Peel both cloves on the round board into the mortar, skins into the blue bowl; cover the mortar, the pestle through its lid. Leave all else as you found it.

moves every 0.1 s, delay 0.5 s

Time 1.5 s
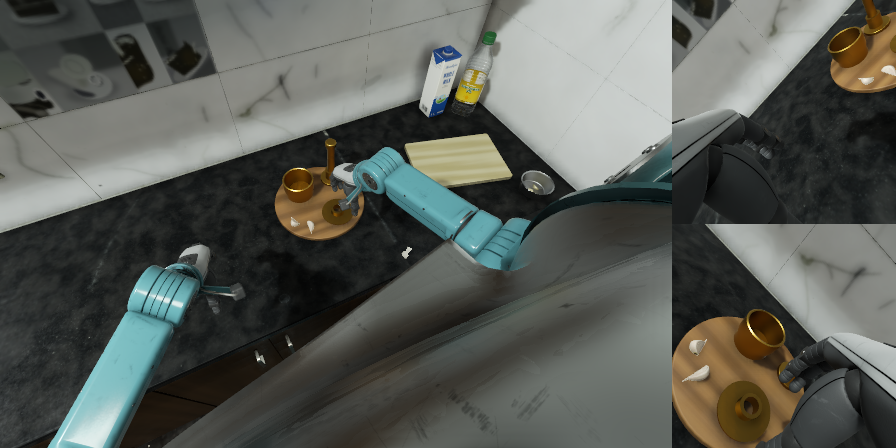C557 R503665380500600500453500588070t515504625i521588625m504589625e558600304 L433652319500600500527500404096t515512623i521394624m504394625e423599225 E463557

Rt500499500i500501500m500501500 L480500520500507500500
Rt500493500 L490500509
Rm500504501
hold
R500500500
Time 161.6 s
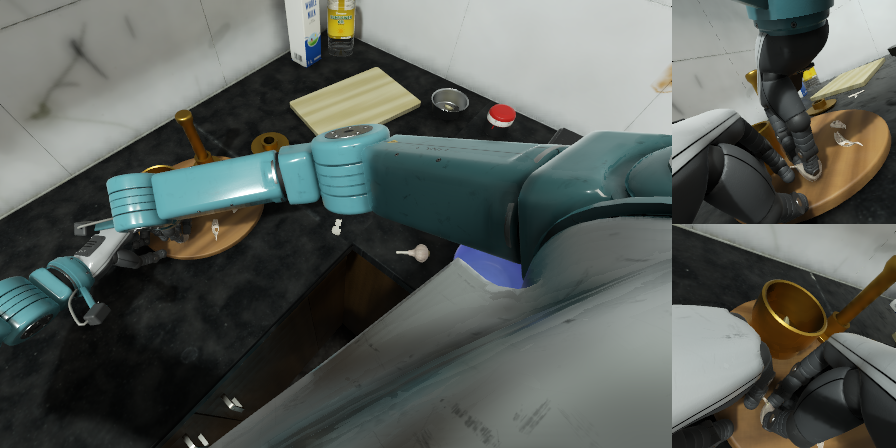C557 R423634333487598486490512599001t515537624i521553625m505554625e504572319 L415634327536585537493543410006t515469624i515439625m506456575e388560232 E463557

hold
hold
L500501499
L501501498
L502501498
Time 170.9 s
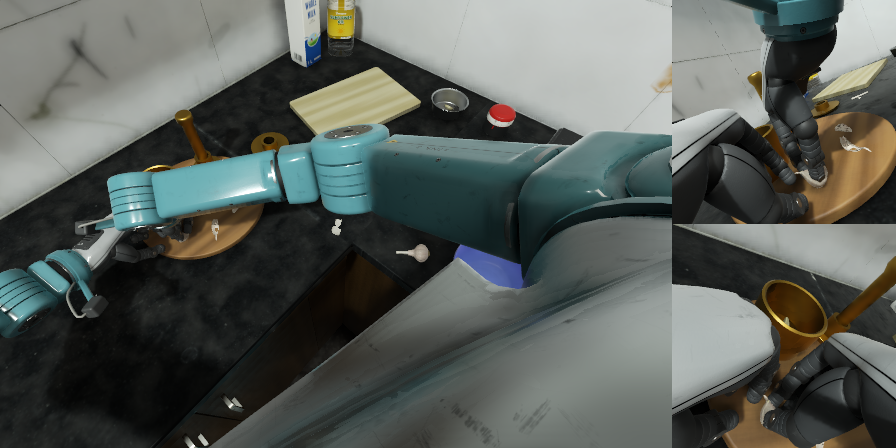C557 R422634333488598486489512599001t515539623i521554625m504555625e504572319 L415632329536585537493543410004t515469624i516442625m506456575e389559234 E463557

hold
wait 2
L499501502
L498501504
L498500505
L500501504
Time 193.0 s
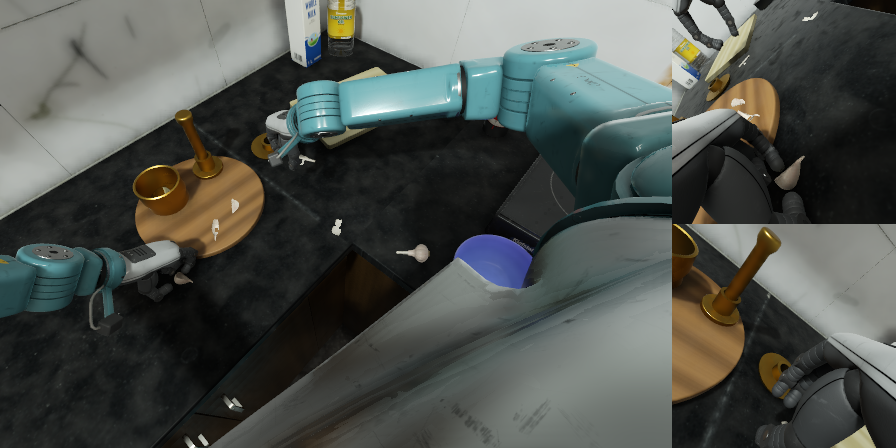C557 R473621371495600507442492581030t515524625i521570626m504569625e561558339 L424643313500600499445499416014t517474606i517433607m506457573e397540251 E463557

L502505499
L500505500
L500500500
Li500500501
hold
hold
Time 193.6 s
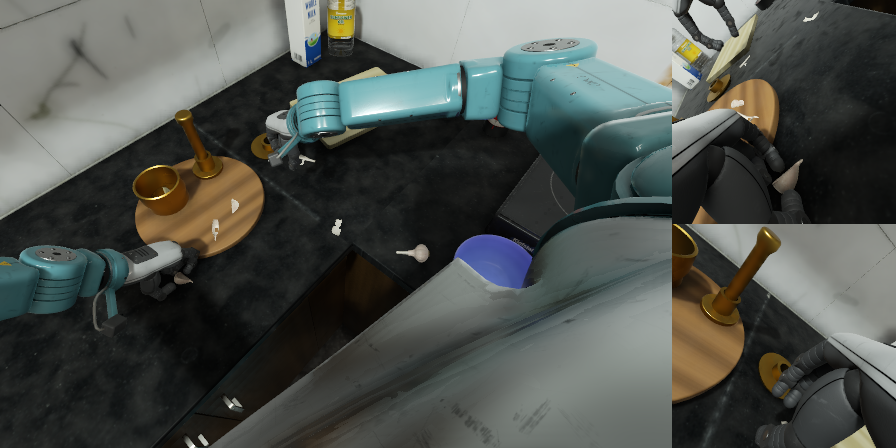C557 R473621371495600507442492581030t515524625i521570626m504569625e561558339 L425644313500600500446500416012t517472606i517433607m506457574e397541250 E463557

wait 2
Lt500499500i500501500
Lt500495500i500505500
hold
Li500505500
Lt500501500i500500501
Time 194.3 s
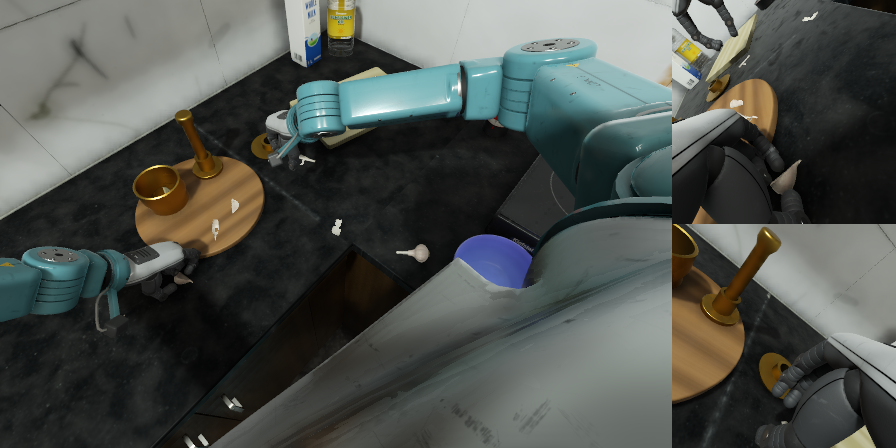C557 R473621371495600507442492581030t515524625i521570626m504569625e561558339 L425644313500600500446500416012t517472606i518434607m506457574e397541250 E463557

Lt500501499i500501499m500500499
Lt500500499i500502499m500500497
Lt500498499i500503499m500500497
Lm500500497
Lm500500497
Li500502499m500500497
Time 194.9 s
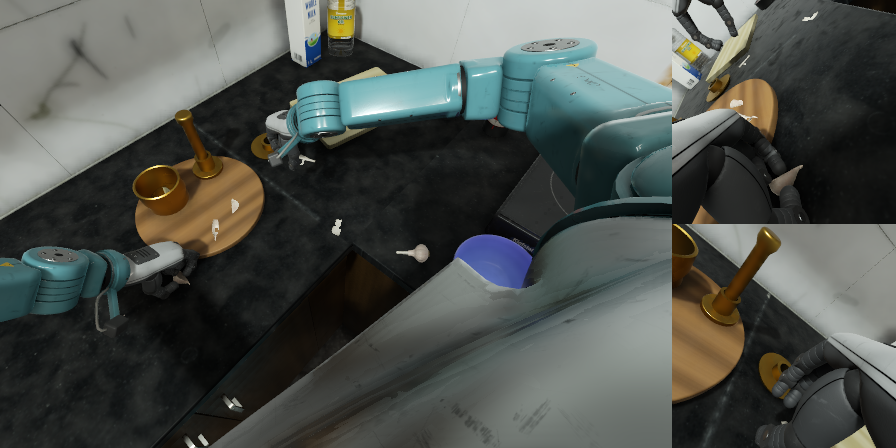C557 R473621371495600507442492581030t515524625i521570626m504569625e561558339 L425644313500600500446500416007t517469606i518438608m506457574e397541251 E463557

L500501500i500503499
Lm500499498
Lt500499500
hold
hold
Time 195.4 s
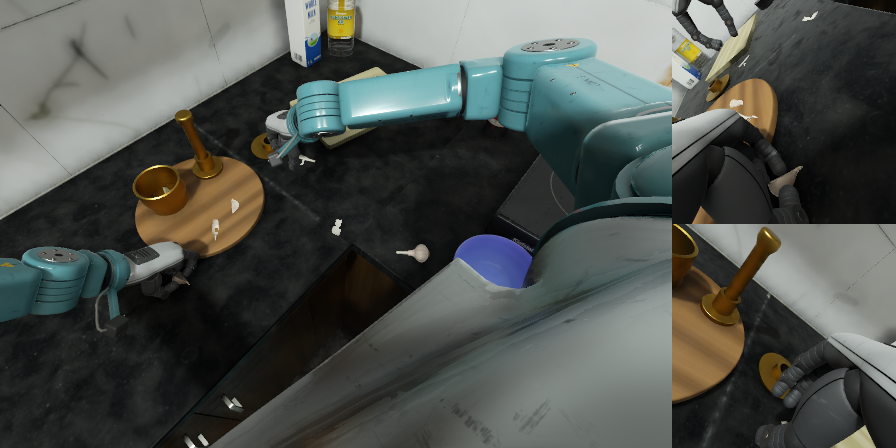C557 R473621371495600507442492581030t515524625i521570626m504569625e561558339 L425644313500600500446500416005t517468605i518439607m506457569e397541251 E463557

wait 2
L500498499
L500495499
L499490500
L500487501
L499486506
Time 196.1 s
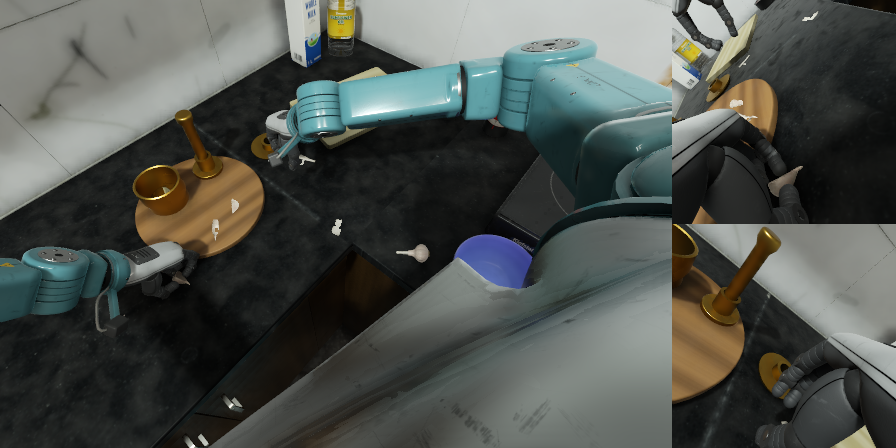C557 R473621371495600507442492581030t515524625i521570626m504569625e561558339 L425644313500600500446500416005t518467606i518439607m506456567e397541250 E463557

L499489512500502500500
L497493522500503500500
L497498530500504500500
L496500535500505500500
L496501536500505500500
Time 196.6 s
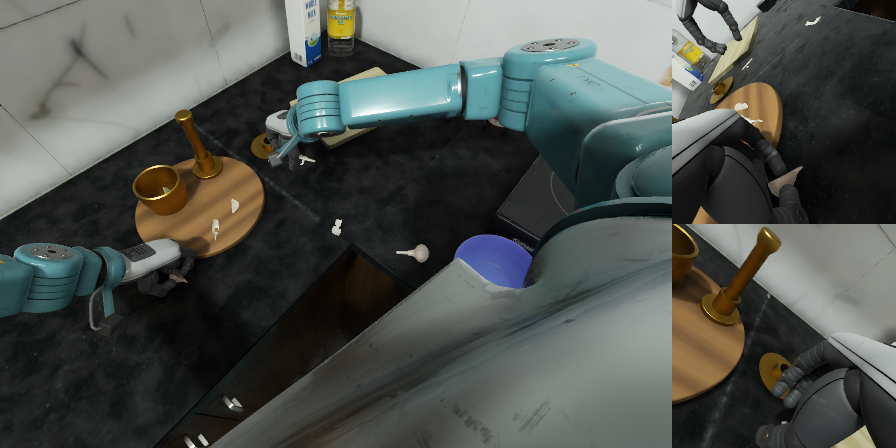C557 R473621371495600507442492581030t515524625i521570626m504569625e561558339 L425641313500600500446500416005t518467606i518439608m506456567e396538250 E463557

L496501531500505501500e521528511
L497503525500504501500e519530507
L497506515e515525504
L499508507e509518501
L499506502
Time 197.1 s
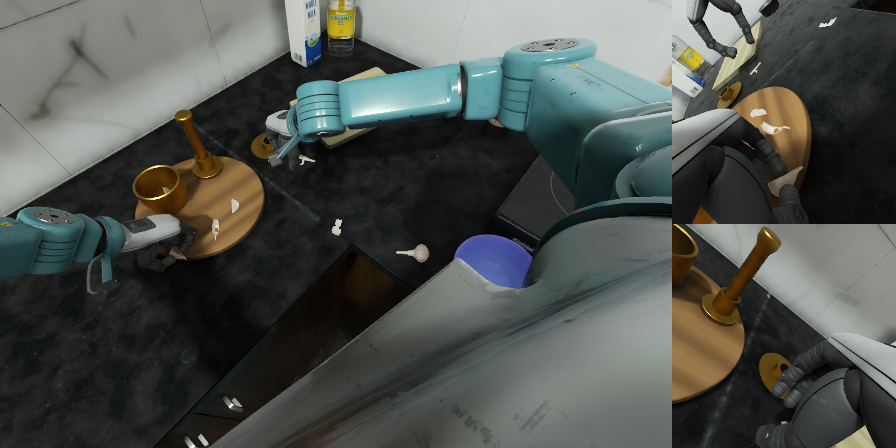C557 R473621371495600507442492581030t515524625i521570626m504569625e561558339 L423637327500600500440500420005t518467606i518439608m506456567e407541259 E463557

hold
hold
hold
hold
Li500501500
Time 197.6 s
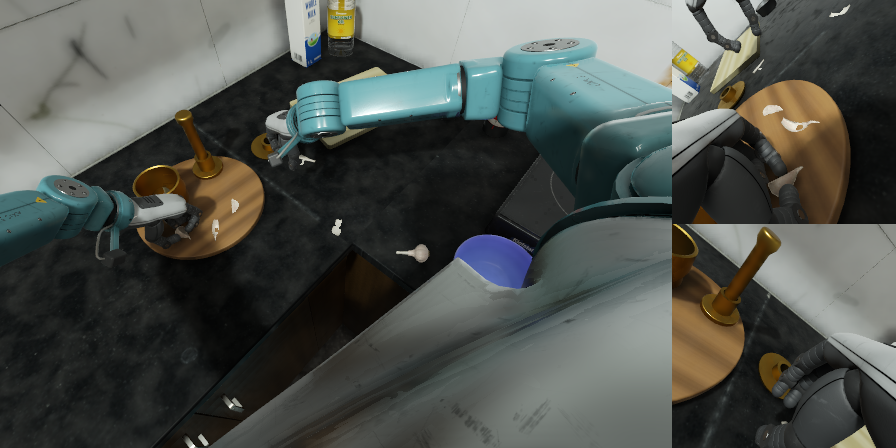C557 R473621371495600507442492581030t515524625i521570626m504569625e561558339 L422640336500600500437500423005t518467606i518439608m506456567e413552261 E463557

Lt500501500i500499500
Lt500502500
Lt500503500i500498499
Lt500503500i500497500
Lt499507501i499493500m500500503
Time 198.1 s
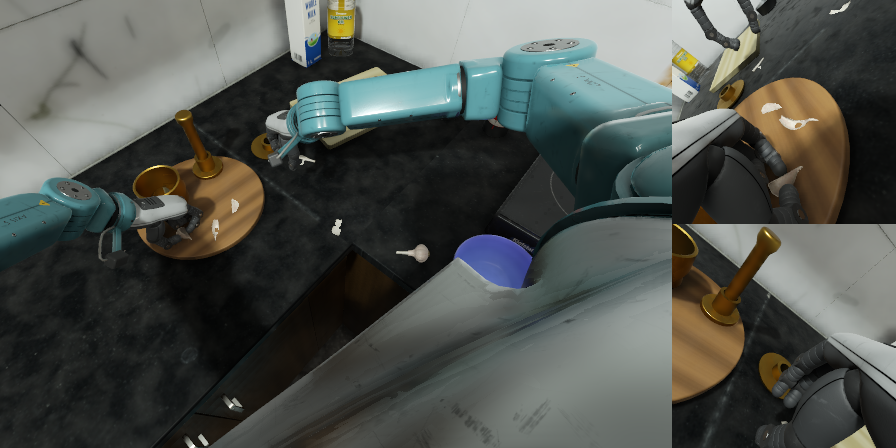C557 R473621371495600507442492581030t515524625i521570626m504569625e561558339 L422641336500600500437500422005t518467606i518439608m506456567e413552261 E463557

Lm500501505
Li499496500m500501505
Lt500501500m500500504
hold
hold
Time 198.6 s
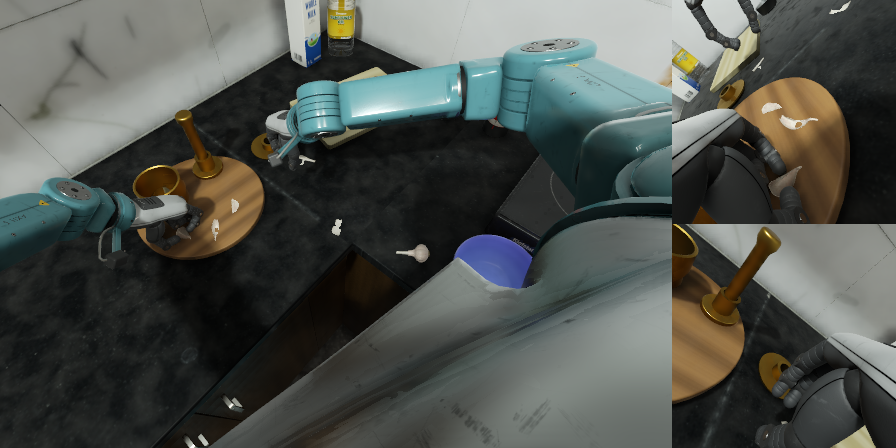C557 R473621371495600507442492581030t515524625i521570626m504569625e561558339 L422641336499600500437500422010t518471606i518436608m506456567e413552261 E463557

L500499500m500500501
L499495501500496500500
L499491501500492500500
L498491501500485500500e488481498
L498494502500479500500e491481498
